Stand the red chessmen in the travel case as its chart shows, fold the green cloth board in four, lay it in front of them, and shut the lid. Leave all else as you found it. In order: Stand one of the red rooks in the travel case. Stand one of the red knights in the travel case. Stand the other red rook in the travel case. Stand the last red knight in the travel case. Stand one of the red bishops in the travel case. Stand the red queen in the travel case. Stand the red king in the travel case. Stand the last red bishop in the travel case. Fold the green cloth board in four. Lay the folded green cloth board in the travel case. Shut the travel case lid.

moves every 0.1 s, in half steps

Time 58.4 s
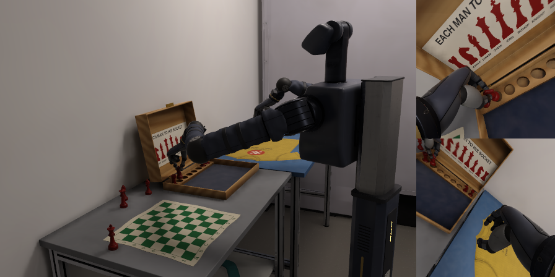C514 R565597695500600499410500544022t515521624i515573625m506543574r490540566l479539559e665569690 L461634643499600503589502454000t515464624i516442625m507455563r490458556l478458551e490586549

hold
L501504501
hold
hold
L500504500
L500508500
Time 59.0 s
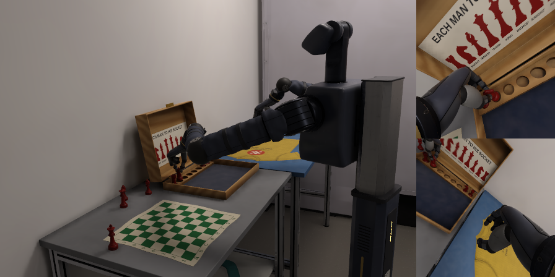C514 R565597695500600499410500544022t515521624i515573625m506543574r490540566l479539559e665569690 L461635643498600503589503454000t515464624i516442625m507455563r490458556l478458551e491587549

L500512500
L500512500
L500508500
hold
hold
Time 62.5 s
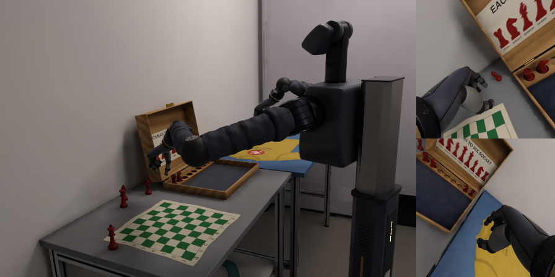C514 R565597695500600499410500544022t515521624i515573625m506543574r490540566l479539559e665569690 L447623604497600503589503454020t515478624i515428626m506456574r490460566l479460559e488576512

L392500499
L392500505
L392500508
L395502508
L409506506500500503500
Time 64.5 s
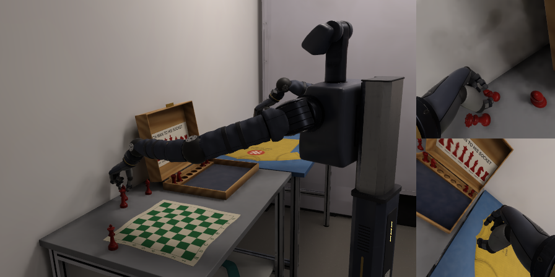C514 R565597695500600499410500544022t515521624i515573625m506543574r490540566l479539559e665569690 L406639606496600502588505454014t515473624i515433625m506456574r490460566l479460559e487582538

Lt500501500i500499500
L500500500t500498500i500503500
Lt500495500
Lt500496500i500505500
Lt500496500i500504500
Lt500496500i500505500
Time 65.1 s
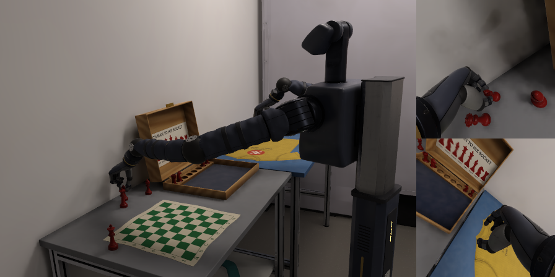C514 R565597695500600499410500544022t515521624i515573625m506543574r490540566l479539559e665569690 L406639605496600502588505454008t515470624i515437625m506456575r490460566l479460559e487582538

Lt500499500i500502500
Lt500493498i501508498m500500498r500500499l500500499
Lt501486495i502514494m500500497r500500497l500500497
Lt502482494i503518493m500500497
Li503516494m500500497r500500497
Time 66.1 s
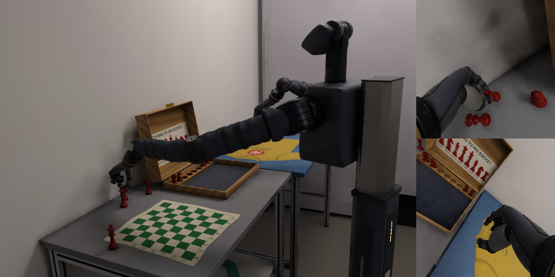C514 R565597695500600499410500544022t515521624i515573625m506543574r490540566l479539559e665569690 L406639605496600502588505454005t515468624i516440625m506456567r490460559l479459554e487582538

L500462500m500500497r500499497l500500498e495480488
L508436500e491472478
L521422500e492468464
L553442496m500499498r500499499l500499499
L584472492
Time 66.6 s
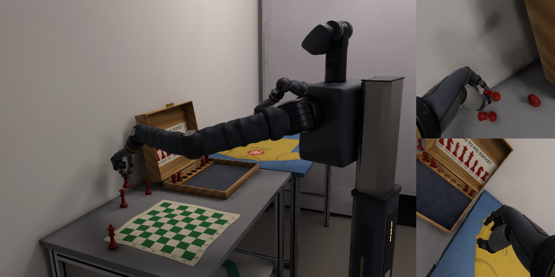C514 R565598695500600499410500544022t515521624i515573625m506543574r490540566l479539559e665569690 L411624605495600503588506454005t515467624i516440625m507456564r490459557l478459552e485576529

L600494492
L601502493
L602506495
L604506496
L605506500
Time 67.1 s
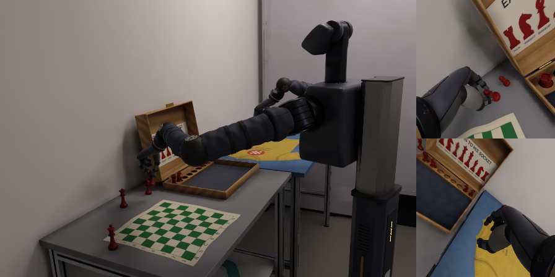C514 R565598695500600499410500544022t515521624i515573625m506543574r490540566l479539559e665569690 L439624604495600503588506454005t515467624i516440625m507455563r490458556l478458551e488577514

L604506506
L601506517e501506501
L599504530e497508521
L591504545e495516542
L582504559e495524563
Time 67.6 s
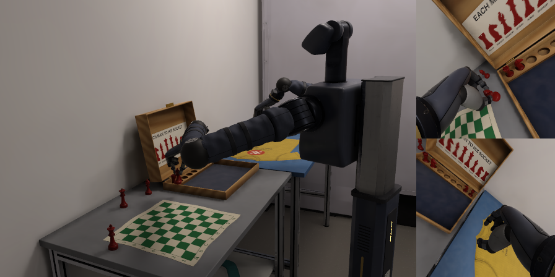C514 R565597695500600499410500544022t515521624i515573625m506543574r490540566l479539559e665569690 L466625610495600503588506454005t515467624i516440625m507455563r490458556l478458551e488579516

L569502572e497526581
L559502584e500522594
L546502590499500499500
L536502594
L517504597
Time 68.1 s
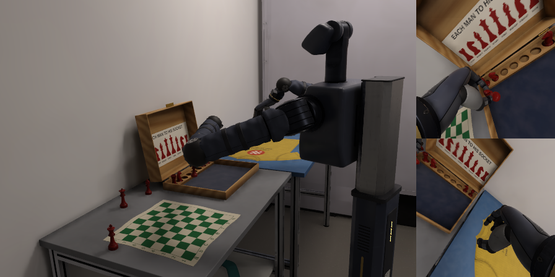C514 R565597695500600499410500544022t515521624i515573625m506543574r490540566l479539559e665569690 L480625633496600502589504454005t515467624i516440625m507455563r490458556l478458551e489585541

L496506595
L464506577
L439510557e510490547
L437518537e507492529
L451526523t504482494r500499499
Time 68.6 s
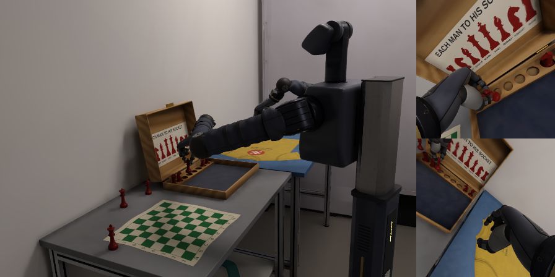C514 R565598695500600499410500544022t515521624i515573625m506543574r490540566l479539559e665569690 L472627651496600501589504454005t515467624i516440625m507455563r490458556l478458551e492585558

L471528512
L488524505
L497514500
L499506499
hold
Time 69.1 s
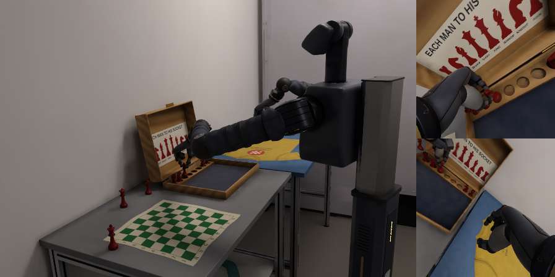C514 R565597695500600499410500544022t515521624i515573625m506543574r490540566l479539559e665569690 L467633654496600502588504454005t516468624i516440625m507455563r490457556l478458551e494586560

hold
L500500497
L499502496
L499506499
L500508500
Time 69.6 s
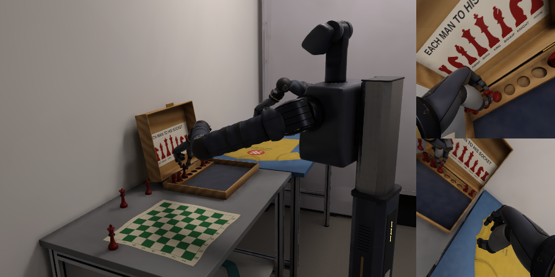C514 R565597695500600499410500544022t515521624i515573625m506543574r490540566l479539559e665569690 L467634654496600502589504454005t516468624i516440625m507455563r490457556l478458551e494587560

L500510500
L500510500
L500506500
L500502500
hold
hold
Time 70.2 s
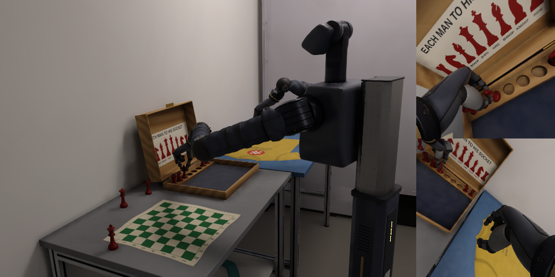C514 R565597695500600499410500544022t515521624i515573625m506543574r490540566l479539559e665569690 L466636654496600502589504454005t516468624i516440625m507455563r490457556l478458551e494588560

L501506499
L501512499t502486496i502513496
Lt501495499i501504499
L500502500t500501500i500499500
Lt500502500i500498500
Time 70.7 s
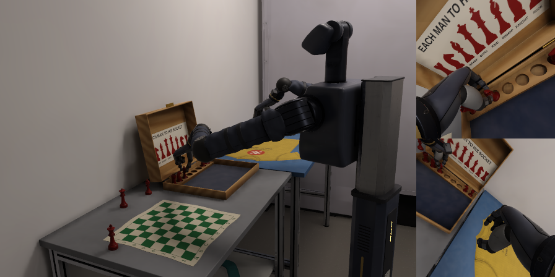C514 R565597695500600499410500544022t515521624i515573625m506543574r490540566l479539559e665569690 L467638654496600502589504454007t516469624i516438626m507455563r490457556l478458551e494588560

Lt500503500i499497500
Lt500504500i499496500
Lt500509500i500491500m500502503r500502504l501502502
L500500500i500492500m500501504r500501503l501502505
Lm500501508r500502507l500501504
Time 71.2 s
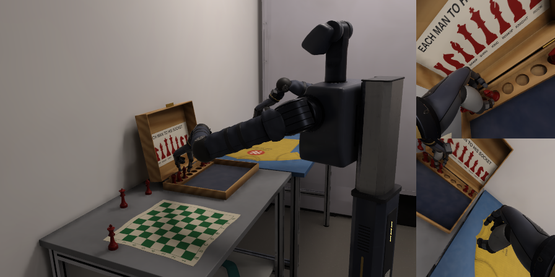C514 R565597695500600499410500544022t515521624i515573625m506543574r490540566l479539559e665569690 L467638654496600502589504454020t516478624i516429626m507456566r490459559l479460554e494588560

Lr500501504l500501503
Lm500500506l500500502
Lr500500502
L500496500t500499500i500501500l500500502
L500480500r500500502
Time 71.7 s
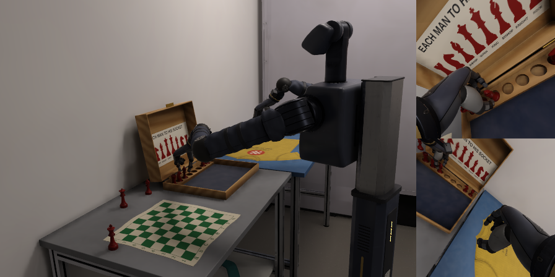C514 R565597695500600499410500544022t515521624i515573625m506543574r490540566l479539559e665569690 L467638654496600502589504454022t516479624i515428626m507457574r490460563l478460557e494588560

L501458499r500500502l500500502
L509434495r500500502
L521418487l501500501e484466488
L547434469e482474473
L563462447e484492458
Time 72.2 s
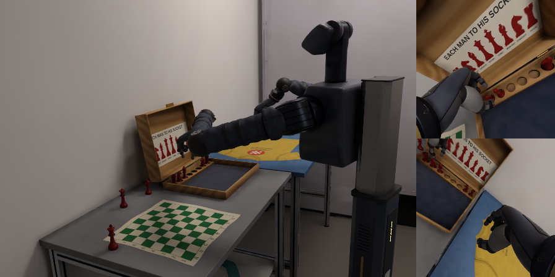C514 R565598695500600499410500544022t515521624i515573625m506543574r490540566l479539559e665569690 L474620649496600503588505454020t516478624i516429626m507456574r490460566l479461559e491582556

L524486428e482500438
L471494419e479494419
L434500422
L418500429
L413502433
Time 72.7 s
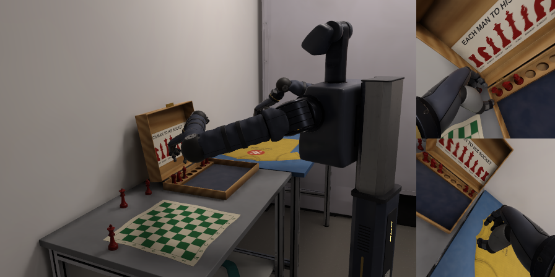C514 R565597695500600499410500544022t515521624i515573625m506543574r490540566l479539559e665569690 L462619629496600502589505454020t516478624i516429626m507456574r490460566l479461559e487581537

L415502434
L416500436e498484440
L415500434e499480445
L415502434
L415502434501500501500
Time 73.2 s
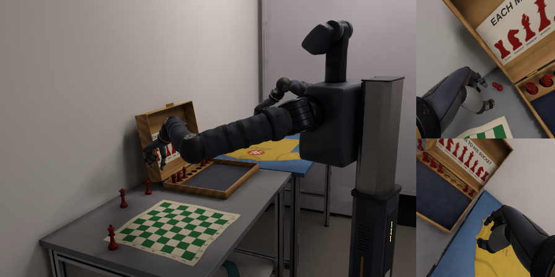C514 R565597695500600499410500544022t515521624i515573625m506543574r490540566l479539559e665569690 L441619612496600502589504454020t516478624i516429626m507456574r490460566l479461559e486577522

L416500436
L416500436
L414500437
L417502437
L425508443
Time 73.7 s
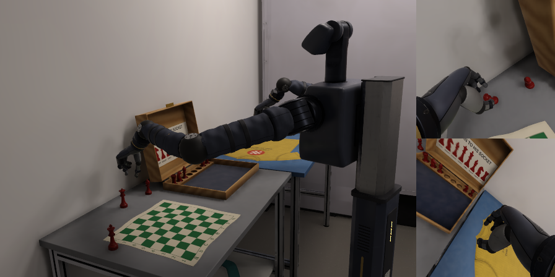C514 R565597695500600499410500544022t515521624i515573625m506543574r490540566l479539559e665569690 L416620593496600503588505454020t516478624i516429626m507456574r490460566l479461559e487575515

L440514454e499492499
L462520472e500500503
L482524486e501506501
L497518497
hold
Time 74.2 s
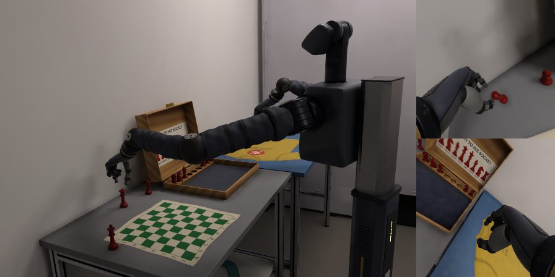C514 R565598695500600499410500544022t515521624i515573625m506543574r490540566l479539559e665569690 L409625587496600503588505454020t516478624i516429626m507456574r490460566l479461559e487575515

L500500500
hold
L501502501
L500514503
L498528504
L500544503
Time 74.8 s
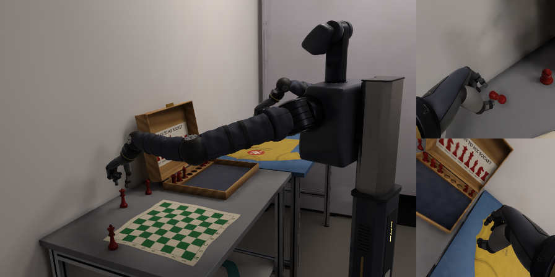C514 R565597695500600499410500544022t515521624i515573625m506543574r490540566l479539559e665569690 L409629588496600503588505454020t516478624i516429626m507456574r490460566l479461559e487576516

L500552500t499496500i499504500
L500544500t500496499i500505499
L500528500t500497500i500503500
L500514500t500496499i500505499
Lt500491498i501510498m500500497r500500497l500500498
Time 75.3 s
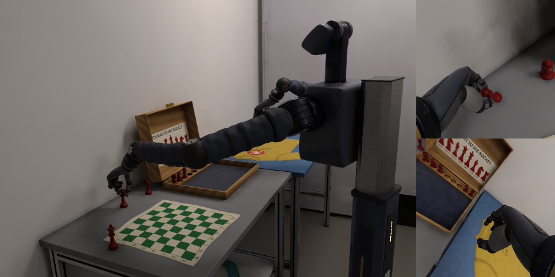C514 R565597695500600499410500544022t515521624i515573625m506543574r490540566l479539559e665569690 L409638588496600503588505454012t515473624i515435625m507456574r490460566l479461559e488580518

Lt500501500i500499500m500500501r499500500l500500501
Lt500500501i500501501r500500501l500500501
Lt500500501i500500501
Li500504500
Lt500496500i500505500
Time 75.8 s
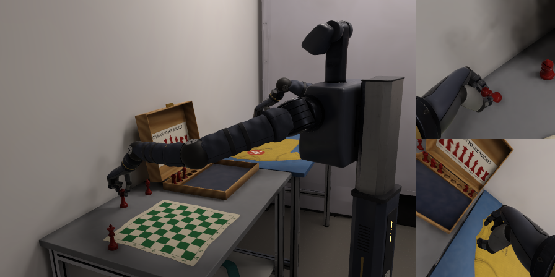C514 R565597695500600499410500544022t515521624i515573625m506543574r490540566l479539559e665569690 L409638588496600503588505454007t515470624i516438625m507457575r490460566l479461560e488580518

Lt500496500i500504500
Li499500500
Lt500495499i501506498m500500499r500500499l500500499
Lt500494498i501508497m500500497r500500497l500500498
Lt500493498i501509497l500500497
Li501508498m500500497r500500497
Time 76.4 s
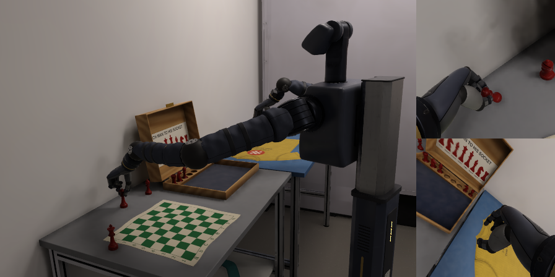C514 R565597695500600499410500544022t515521624i515573625m506543574r490540566l479539559e665569690 L409638588496600503588505454005t515468624i516441625m507456573r490460564l479461558e488580518

Lm500500497r499499498l500500498
Lt501493498i501507498
hold
L501498499
L501482499
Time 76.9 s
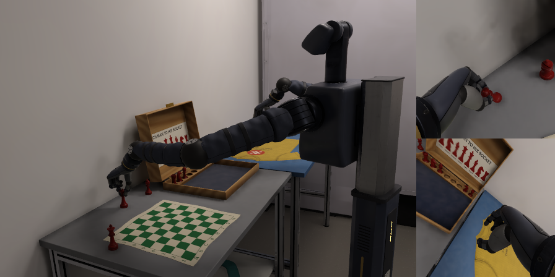C514 R565598695500600499410500544022t515521624i515573625m506543574r490540566l479539559e665569690 L409637588496600502588505454004t515468624i516442625m507456569r490459562l478461556e488580518

L501462501
L508436503t501491498i501508498m500500499r500500499l501499499
L521422505
L552442510t501489497i501510497m500500498r500499498l500499498
L583472518t501487496i502512496m500500498r500499498
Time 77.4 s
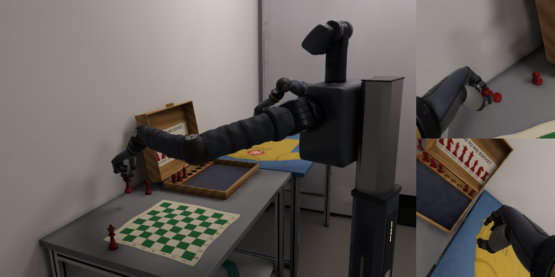C514 R565597695500600499410500544022t515521624i515573625m506543574r490540566l479539559e665569690 L414623590495600503588506454004t515468624i516441626m507456568r490459561l479460555e488575513

L597494521t501486496i502514495m500500498
L601502523t502485496i503515495m500500498r500500498l501500499e507492469
L602506524t502484495i503515494l501500499
L601504526t502483495i503516494m500499498r500499498l500499498
L599506530t502482494i502517493
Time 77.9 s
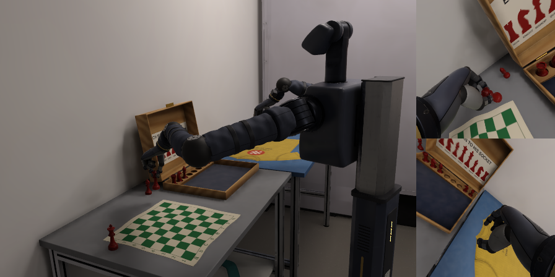C514 R565597695500600499410500544022t515521624i515573625m506543574r490540566l479539559e665569690 L441622596495600503588506454003t515467624i517442625m507456565r490458558l478459553e490574506

L596504535
L591504545t503481493i503518493m500500498r500499499
L588504553
L583504563e491520562
L574502571e491520575
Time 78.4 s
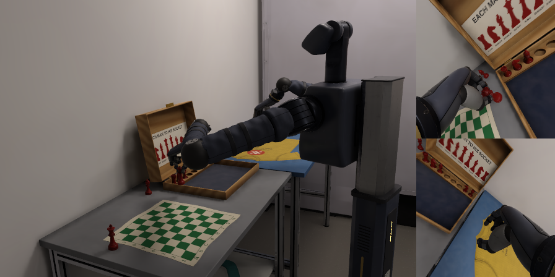C514 R565597695500600499410500544022t515521624i515573625m506543574r490540566l479539559e665569690 L466623609495600503589505454003t515467624i518442626m507455563r490457557l478458552e488579515

L565500579e495524585
L559502584e499524592
L552502588e504520598
L546500590e510514598
L541500594
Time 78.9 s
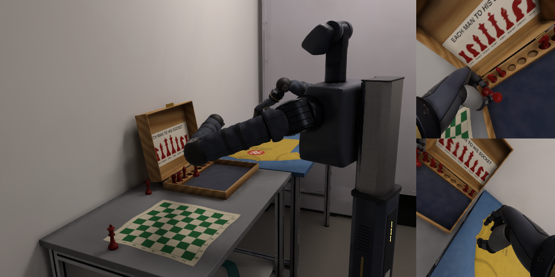C514 R565597695500600499410500544022t515521624i515573625m506543574r490540566l479539559e665569690 L482624635496600503589505454003t515467624i518442626m507455563r490457557l478458552e488585540

L534502595
L519504596501500499500
L497504593
L464506577t504482494r500500499l500500499
L440510559e516486545
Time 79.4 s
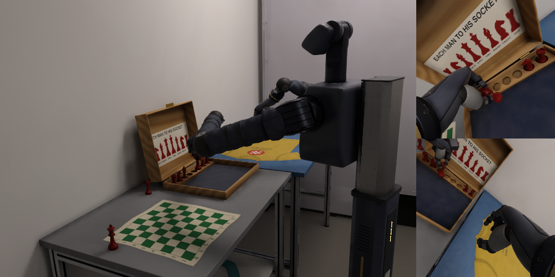C514 R565598695500600499410500544022t515521624i515573625m506543574r490540566l479539559e665569690 L481625659497600502589504454003t516467624i518442626m507455563r490457556l478458551e495586564

L438518539e511490530
L449524524e509498519
L470528511
L487526503
L497516500
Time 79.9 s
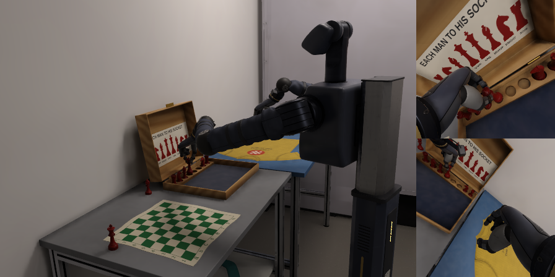C514 R565598695500600499410500544022t515521624i515573625m506543574r490540566l479539559e665569690 L472632664497600503589504454003t517467624i518442626m507455563r490457556l478458551e498585570

L499504499501500501500
hold
hold
L501502499500500506500
L503502497498500510500
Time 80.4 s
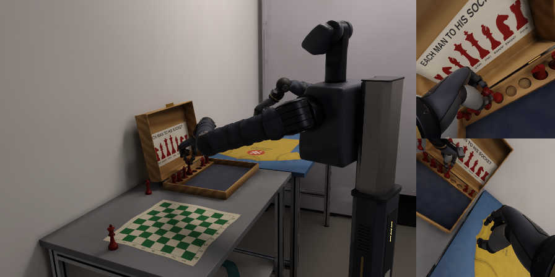C514 R565597695500600499410500544022t515521624i515573625m506543574r490540566l479539559e665569690 L471632664494600503588506454003t517467624i518442626m507455563r490457556l478458551e498586569

L503504497498500507500
L501508499
L500512500
L500512500
hold
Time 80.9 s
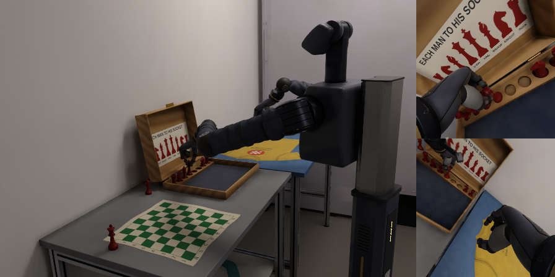C514 R565597695500600499410500544022t515521624i515573625m506543574r490540566l479539559e665569690 L472635664491600502588509454003t517467624i518442626m507455563r490457556l478458551e498587569

L500502500
hold
hold
L500506500
L500512500t503486496i501514495
Lt501495499i500505499
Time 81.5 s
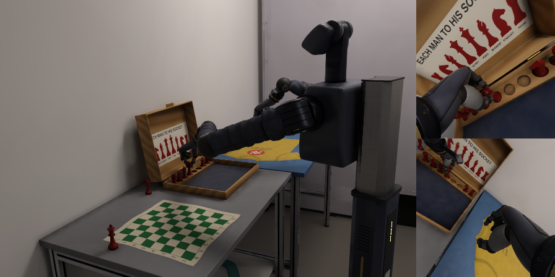C514 R565597695500600499410500544022t515521624i515573625m506543574r490540566l479539559e665569690 L472636664491600502588509454003t517467624i518442626m507455563r490457556l478458551e499588570

Lt500501500i500499500
Lt500502500i500498500
Lt500503500i500497500
Lt500504500i500497500
Lt499512500i499487499m500501505r500502503l501501504
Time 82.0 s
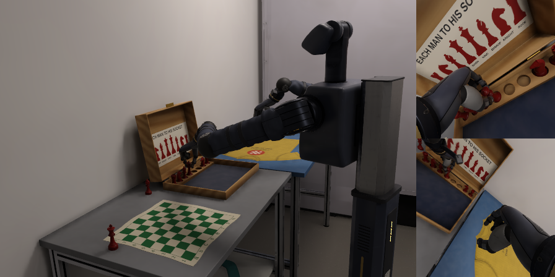C514 R565598695500600499410500544022t515521624i515573625m506543574r490540566l479539559e665569690 L472636664491600502588508454009t516471624i517438626m507455563r490457556l478458551e499588570

Lt499510500i498488499m500502507r500503504l500501503
Lt499506500i498492500m499502507r500501505l501502506
Lm499500506r500501503l500500503
L500496500t499498500i499500500m499499505r500500506l501501505
L500480500i500502500m500499503r500500502l500500502
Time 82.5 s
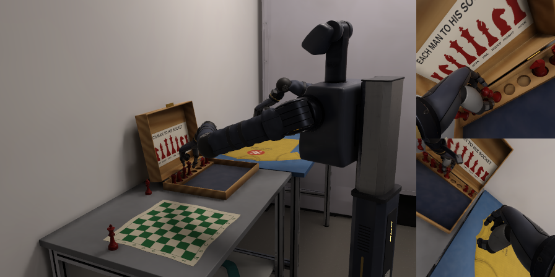C514 R565597695500600499410500544022t515521624i515573625m506543574r490540566l479539559e665569690 L472636664491600502588509454022t515479624i515427626m506457573r490460564l478460558e499588570

L503460497t500499500r500500502
L513438491i500502500r500500502l501500501
L528426483l501500501e482470489
L550440466e480480478
L566468444e480498459
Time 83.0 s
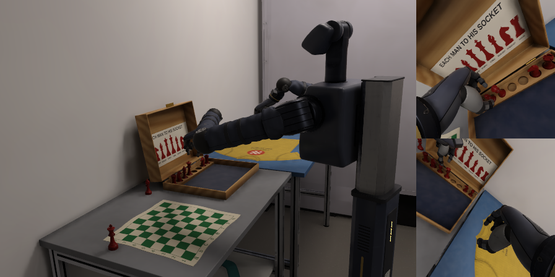C514 R565598695500600499410500544022t515521624i515573625m506543574r490540566l479539559e665569690 L480620658491600503588509454021t515478624i515428626m506456574r490460566l479460559e495583566

L541486420
L506492404
L475498399
L458500401
L453502402497500497500e480488397
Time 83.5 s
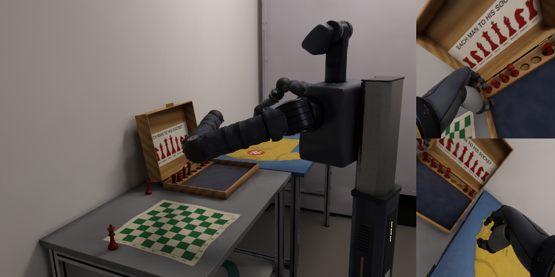C514 R565597695500600499410500544022t515521624i515573625m506543574r490540566l479539559e665569690 L477619633491600503588509454021t515478624i515428626m506456574r490459566l479460559e488584544

L455500404e486480397
L455500404500500497500
L452500404
L452500404
L453500405
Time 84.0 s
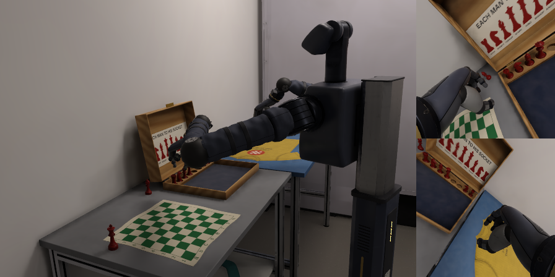C514 R565597695500600499410500544022t515521624i515573625m506543574r490540566l479539559e665569690 L465619606493600503588508454021t515478624i515428626m506456574r490459566l479460559e488578515

L453500405
L453500405499500499500
L453500405
L453500405
L452498404
